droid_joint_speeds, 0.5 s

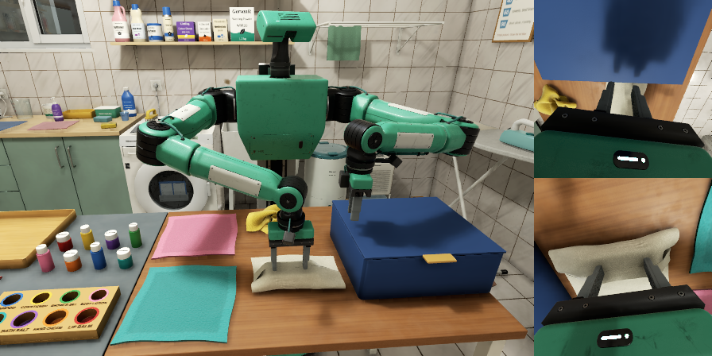R joints 87 18 -103 89 -92 75 72, 588 -18 858, -1 1 -100, 1 -100 -1, 70. L joints 82 40 -78 109 -93 98 151, 542 155 983, -2 -1 -100, 99 -13 -2, 30. Torso joints 625. Base. Camera 1259 -113 1391, -92 5 -39, 6 100 0

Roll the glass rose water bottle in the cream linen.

[-0.01, 0.02, -0.01, 0.07, -0.02, -0.01, 0.06, 0.36, 0.00, 0.00, 0.00, 0.00, 0.00, 0.00, 0.00, 0.73, 0.000, 0.000, 0.000, 0.000]
